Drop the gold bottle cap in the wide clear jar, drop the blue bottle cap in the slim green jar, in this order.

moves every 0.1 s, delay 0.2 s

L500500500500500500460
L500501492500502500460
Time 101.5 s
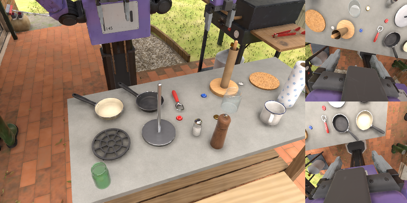C543 R463587470500600500405500470094e380543478 L572599479500600500405500469094e518528541

L501502479500504500460
L503508462500507500488
L504515448500508500500
L505525440500508500500
L504532439500508500500
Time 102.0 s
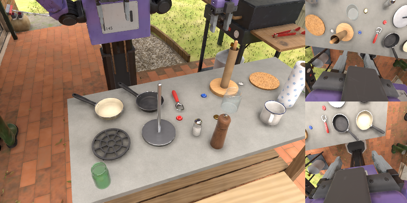C543 R463587470500600500405500470094e380543478 L573601469500600500403500475052e522531534

L504539442499509500500
L503544447499509500500
L503550452499510500500
L503554456499510500500
L503559460499510500500
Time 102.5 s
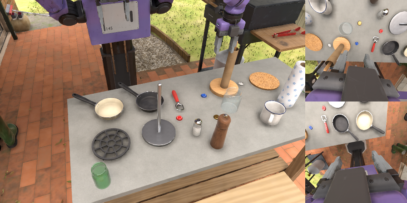C543 R463587470500600500405500470094e380543478 L574616446500600501401500487052e531544515

L503561465499510499500
L502564470499509499500
L502565474499510499500
L501567478499510500500e507548476
L501568482499510500500
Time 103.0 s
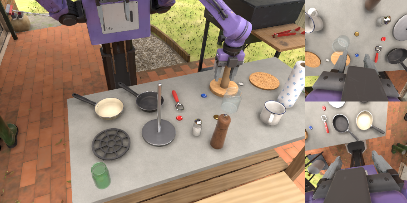C543 R463587470500600500405500470094e380543478 L576640432500600501400500501052e537562502

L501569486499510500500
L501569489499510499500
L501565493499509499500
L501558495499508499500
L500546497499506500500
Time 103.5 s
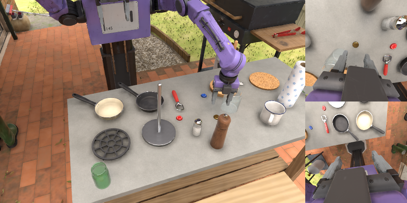C543 R463587470500600500405500470094e380543478 L576668426500600501401500515052e540582495

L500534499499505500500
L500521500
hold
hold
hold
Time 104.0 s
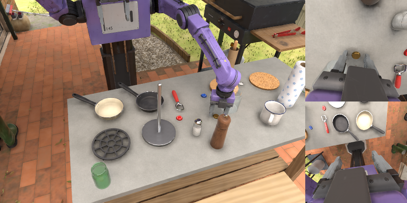C543 R463587470500600500405500470094e380543478 L576682426500600500402500521052e541593494

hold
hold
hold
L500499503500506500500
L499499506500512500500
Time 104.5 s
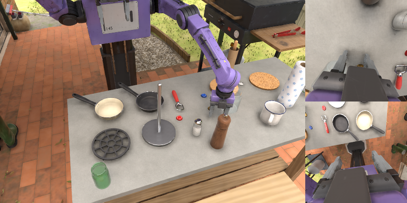C543 R463587470500600500405500470094e380543478 L576682426500600500402500521052e541593494

L499498511500517500500
L498498514500518500500
L498498516500519500500
L497498516500520500500
L498499517501522500500
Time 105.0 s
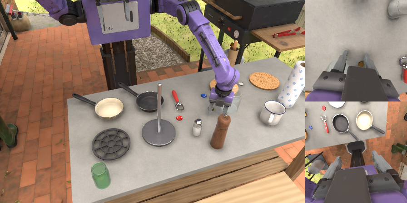C543 R463587470500600500405500470094e380543478 L576681430500600500409500540052e541586495

L498499516501522500500
L499500514501519500500
L499501511500515500500
L499501507
hold
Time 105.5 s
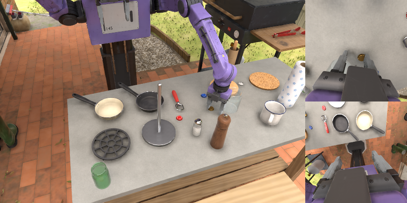C543 R463587470500600500405500470094e380543478 L575681435500600500424500564052e542579497

L499500501500501500500
hold
hold
L495500507
L490500513
L490500514
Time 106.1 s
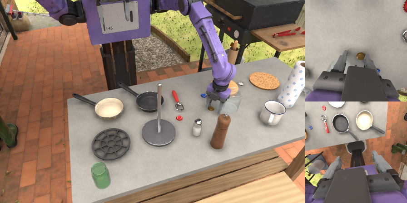C543 R463587470500600500405500470094e380543478 L574682437500600500426500567052e542578497

Le494492500
hold
hold
hold
hold
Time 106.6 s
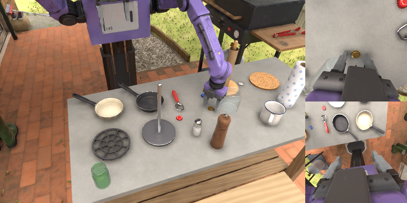C543 R463587470500600500405500470094e380543478 L572682440500600500426500567052e540574498

L500501500500500500490
L500503500
L500506499
L500507499
L500507499
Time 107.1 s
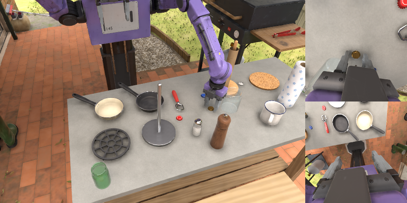C543 R463587470500600500405500470094e380543478 L572682440500600500426500567042e540575498

L500507500
L500506500
L500506500
L500506500
L500506500
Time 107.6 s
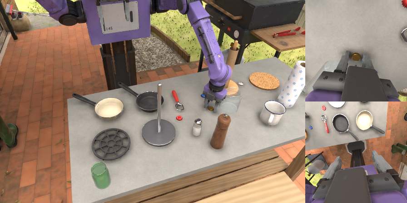C543 R463587470500600500405500470094e380543478 L572685440500600500426500567042e541577497

L500500500
hold
hold
hold
hold
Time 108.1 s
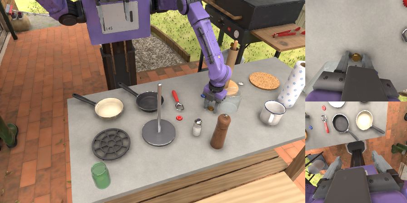C543 R463587470500600500405500470094e380543478 L572685440500600500426500567042e541577497

hold
hold
L500501500500500500485
hold
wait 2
L500499501
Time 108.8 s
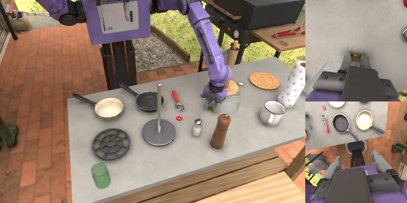C543 R463587470500600500405500470094e380543478 L572685440500600500426500567031e541578497

L500491501
L500480501
L500464500
L500457500
L500465500
L500480500
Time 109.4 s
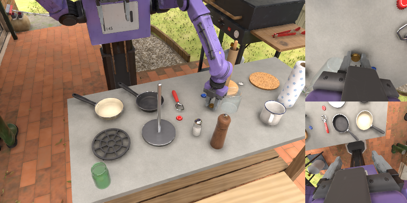C543 R463587470500600500405500470094e380543478 L572677440500600500426500567031e540571499

hold
hold
hold
hold
L500489501
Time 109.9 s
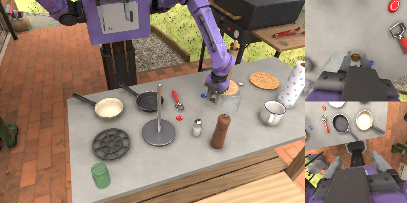C543 R463587470500600500405500470094e380543478 L572672440500600500426500567031e540568500

L503477501
L510463501
L518457501
L532462502
L542473503
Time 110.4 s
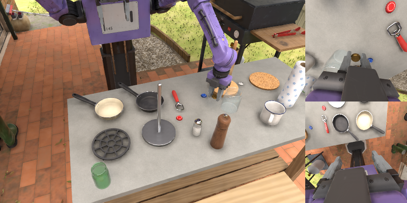C543 R463587470500600500405500470094e380543478 L574662440500600500426500567031e540563503

L546489503
L543500502
L533505502
L522506502
L512504501
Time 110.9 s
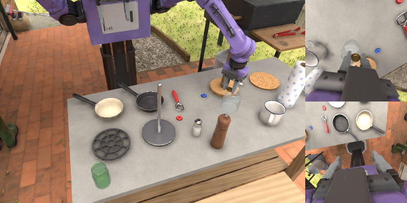C543 R463587470500600500405500470094e380543478 L591657441500600500426499567031e549568505

hold
hold
L500500500
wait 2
L499500500500500500515
L500500500500500500511
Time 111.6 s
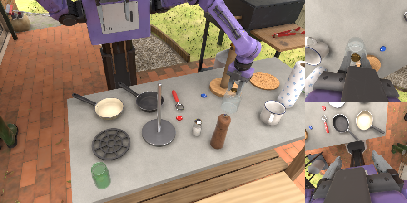C543 R463587470500600500405500470094e380543478 L594658441500600500426500567031e550570505

L500500500
hold
L494495499500499500510
L483487497500497500500
L466481497500495500500
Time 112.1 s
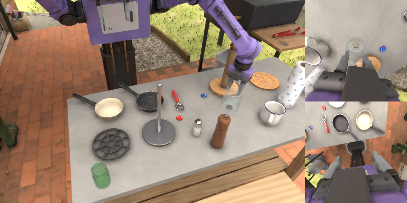C543 R463587470500600500405500470094e380543478 L594658441500600500426500567043e550570505

L449479499500494500500e467466501
L439489506501493500500
L437504516501492500500
L445524527501492500500
L457540535500492501500
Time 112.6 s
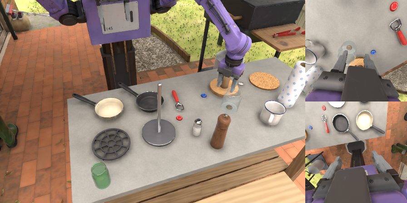C543 R463587470500600500405500470094e380543478 L578652441500600500421500562052e538558506

L473550540500492501500
L487555543500492501500
L499553541500492500500
L507547537500493500500
L512537529500494500500
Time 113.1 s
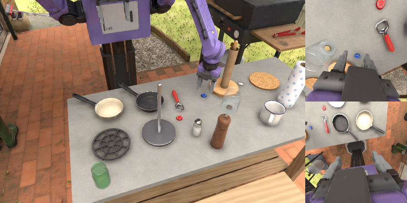C543 R463587470500600500405500470094e380543478 L563669455500600500415500552052e534555506

L512526521
L509516514500497500500
hold
hold
hold
